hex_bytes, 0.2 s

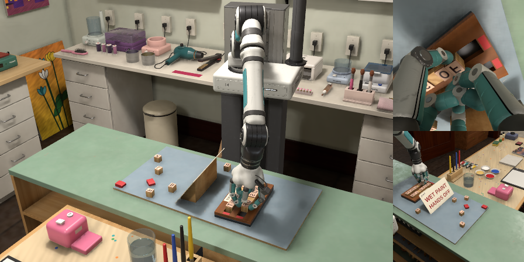R 120 878 1179, -11 99 4, -88 -12 47, 18, tips 0 -26 148, -14 4 118, 7 10 148, -8 11 148, 20 7 91. Base. Camera 927, -2 46 89, 100 4 0

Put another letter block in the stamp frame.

800800800800800800FA6800800800800800800800800800800800800800800800800800800
